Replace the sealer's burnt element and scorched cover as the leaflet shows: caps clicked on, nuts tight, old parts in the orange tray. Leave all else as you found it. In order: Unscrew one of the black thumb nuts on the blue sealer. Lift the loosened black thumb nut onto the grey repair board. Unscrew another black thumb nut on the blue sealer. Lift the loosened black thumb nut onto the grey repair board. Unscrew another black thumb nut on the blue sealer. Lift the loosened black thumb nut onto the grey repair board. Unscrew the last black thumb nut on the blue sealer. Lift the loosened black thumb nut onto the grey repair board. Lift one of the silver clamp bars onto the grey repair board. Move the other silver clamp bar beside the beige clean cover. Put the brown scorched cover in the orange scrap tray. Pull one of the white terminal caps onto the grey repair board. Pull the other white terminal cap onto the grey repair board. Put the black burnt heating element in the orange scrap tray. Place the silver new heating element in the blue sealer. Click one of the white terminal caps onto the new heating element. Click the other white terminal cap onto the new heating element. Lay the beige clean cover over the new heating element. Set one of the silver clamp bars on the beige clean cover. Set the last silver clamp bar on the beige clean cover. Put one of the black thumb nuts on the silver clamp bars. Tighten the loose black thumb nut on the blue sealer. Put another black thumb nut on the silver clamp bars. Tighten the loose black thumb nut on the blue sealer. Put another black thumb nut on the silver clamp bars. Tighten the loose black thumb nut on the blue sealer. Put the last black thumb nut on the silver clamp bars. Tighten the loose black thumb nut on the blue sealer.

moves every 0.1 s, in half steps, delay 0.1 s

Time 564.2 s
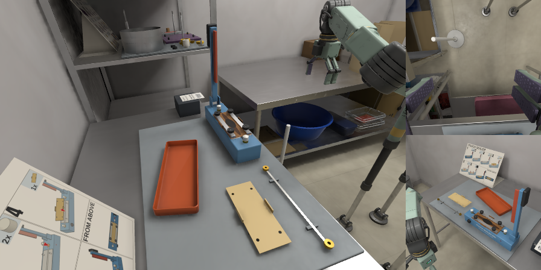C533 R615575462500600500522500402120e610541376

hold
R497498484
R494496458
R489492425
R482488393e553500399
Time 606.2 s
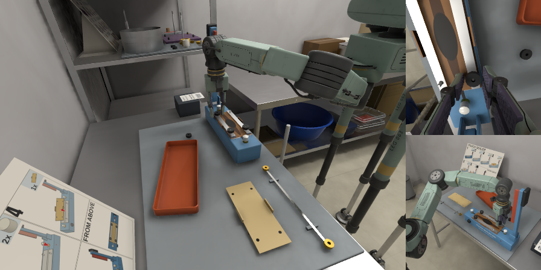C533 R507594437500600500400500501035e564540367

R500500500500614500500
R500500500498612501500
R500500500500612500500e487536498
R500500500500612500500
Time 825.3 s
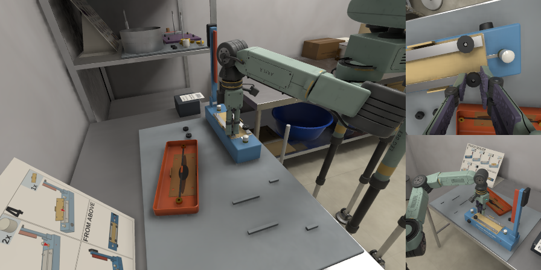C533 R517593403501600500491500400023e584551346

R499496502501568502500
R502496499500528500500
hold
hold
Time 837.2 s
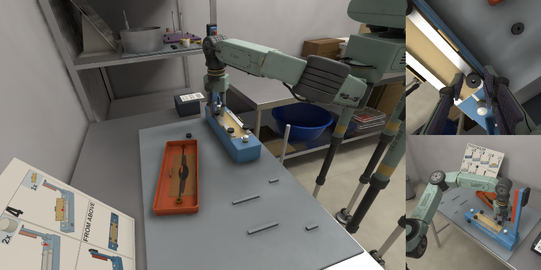C533 R507594436500600500405500532034e563542366

R500500500500402500466
R500498500500438500500
R500500500500480500500
R500500500500536500500e493520496
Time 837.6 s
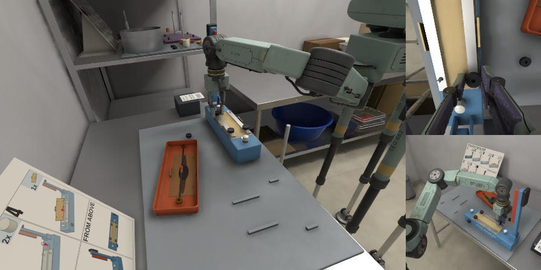C533 R507593437500600500403500477023e565538367

R500502500500580500500
R500502500500600500500
R500502500500604500500
R500500500500602500500
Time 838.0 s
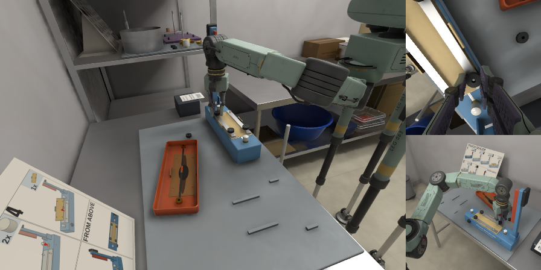C533 R507593437500600500409500542022e562545366

R500500500500604500500
R500500500500604500500
R500500500500604500500
R500500500500602500500e496506501
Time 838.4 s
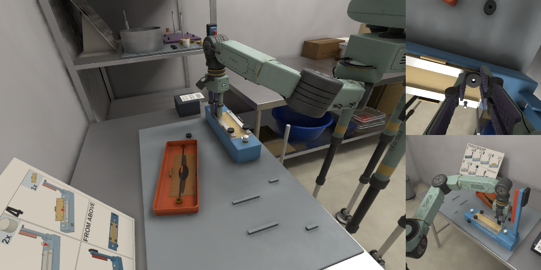C533 R507594436500600500455500589022e561549365

R500500500500602500500
R500500500500602500500
R501500502500602500500e502492501
R501500502500604500500
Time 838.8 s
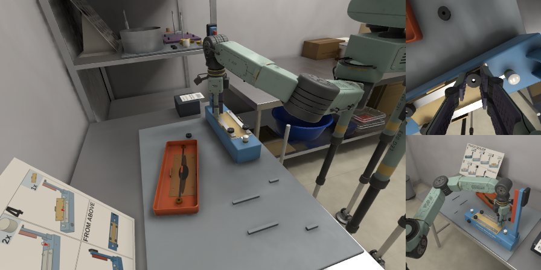C533 R507594436500600500538500593022e560551365

R501500502500602500500
R501500502500602500500e502490501
R501500502498598501500
R501500502500562500500
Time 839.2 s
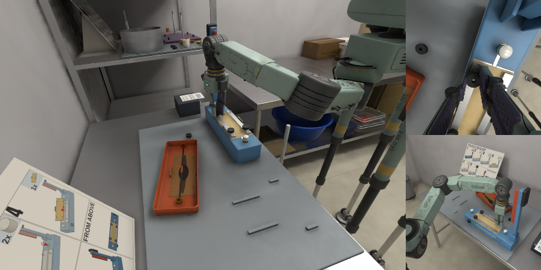C533 R507594436500600500586500550022e560551365

R501500502500522500500
hold
hold
R501500502500458500512
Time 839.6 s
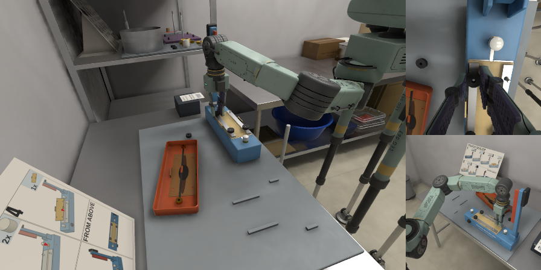C533 R507594436500600500594500534022e560551365

R501500502500416500500
R501500502500398500500
R500500500500398500500
R499500498500396500500
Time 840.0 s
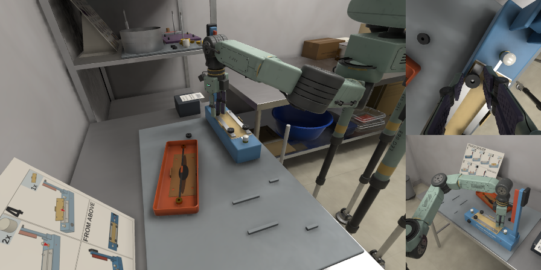C533 R507594437500600500560500580034e561547366

R499500498500398500500
R499500498500398500500e506490498
R500498500501398502500e502498499
R500500500500398500500e499504498
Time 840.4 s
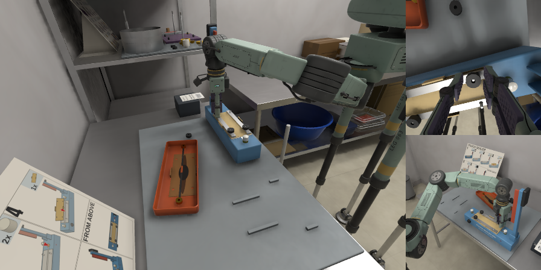C533 R507594437500600500479500598034e563542366

R500500500500398500500e499504498
R500500500500398500500
R500500500500396500500e500502500
R502498499500396500500e499504498
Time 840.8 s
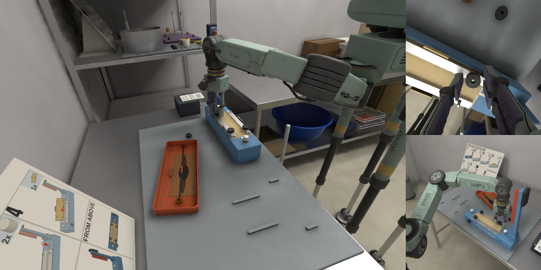C533 R507594436500600500424500565034e563541366

R500502500502396499500
R500500500500396500500e502496499
R500500500500406500466
R500500500500438500500e501498502
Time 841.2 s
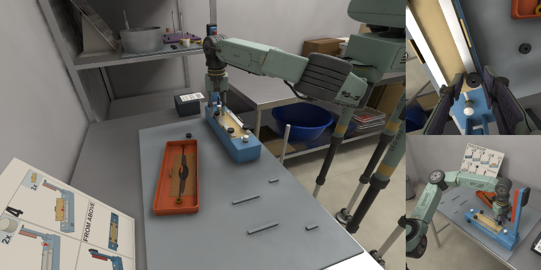C533 R507594437500600500400500495034e564541366

R500500500500482500500
R500500500500536500500
R498500501500580500500
R498500501500600500500
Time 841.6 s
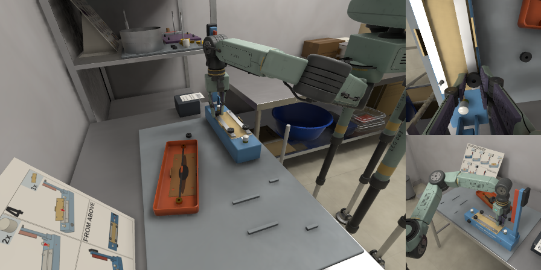C533 R507594436500600500400500495023e563541366

R498500501500604500500
R498500501500604500500
R498500501500606500500
R501500502500604500500
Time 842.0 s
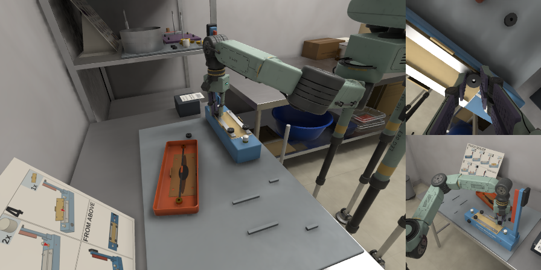C533 R507594436500600500424500565022e561547365

R501500502500604500500e498508499
R501500502500604500500
R501500502500604500500
R501500502500604500500e500500500
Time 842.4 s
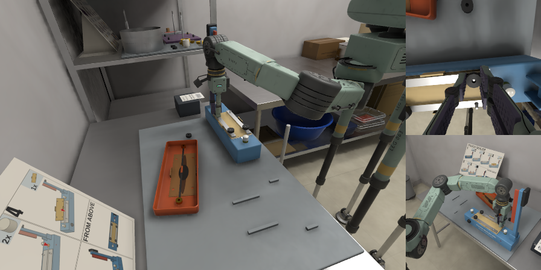C533 R507594436500600500491500600022e560550365

R501500502500604500500e504488501
R501500502500604500500
R501500502500604500500e500500500
R502500501500602500500e502494499
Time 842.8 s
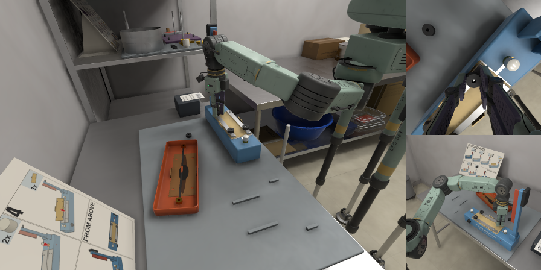C533 R507594436500600500569500572022e560551365

R502500501500590500512
R502500501500520500500
R502500501500444500500
R500500500500404500500
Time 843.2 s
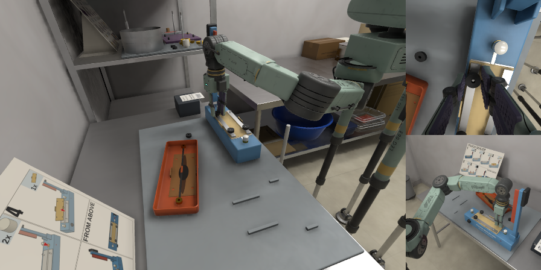C533 R507594437500600500585500553030e560551365

R500500500500398500500
R500498500500398500500
R499498498500396500500
R499500498500398500500
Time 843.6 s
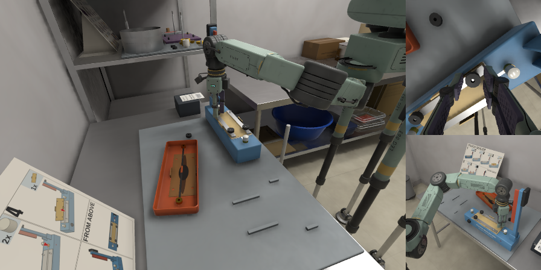C533 R507594437500600500526500597034e562545366

R500500500500400500500e504494499
R500500500500396500500e500500500
R500502500500398500500e498506499
R500500500500398500500e499504498
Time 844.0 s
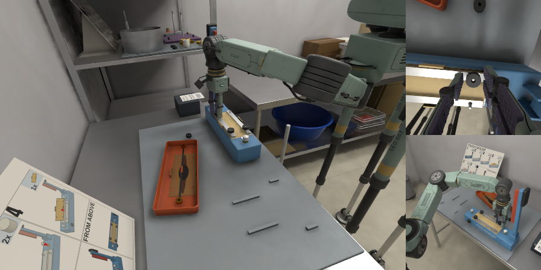C533 R507594436500600500453500588034e563541366

R501500502500398500500
R500498500500398500500e500500500
R500498500500398500500e499504498
R500502500502396499500
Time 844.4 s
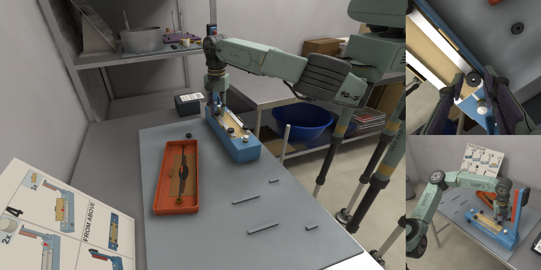C533 R507594437500600500403500523034e563542366

R500500500500404500466
R500500500500440500500
R500500500500480500500
R499500498500536500500
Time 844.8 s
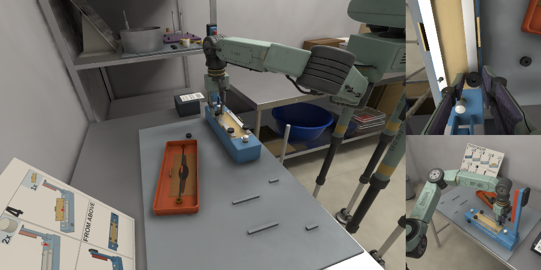C533 R507594437500600500403500478024e565537367

R500500500500580500500
R500498500500600500500e486536494
R500498500500604500500
R500498500500604500500
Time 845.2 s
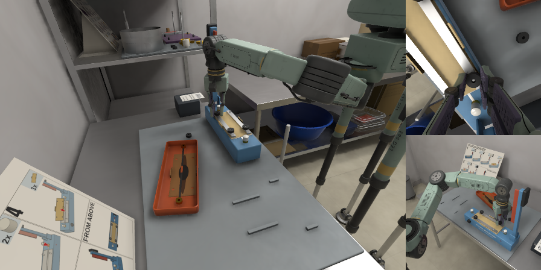C533 R507594436500600500409500542022e562544366

R500498500500602500500
R500498500500604500500
R500498500500602500500
R500498500500604500500
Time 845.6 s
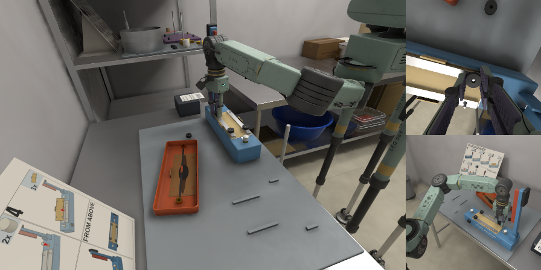C533 R507594436500600500455500589022e561548365

R500498500500602500500e498502501
R500498500500602500500
R500498500500602500500e498504501
R500498500500604500500e502492501
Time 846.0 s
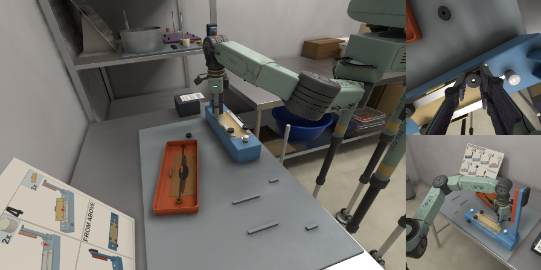C533 R507594436500600500529500596022e560551365

R501498502500602500500
R501498502500604500500e498504501
R500498500500596500500e502490501
R500498500500560500500
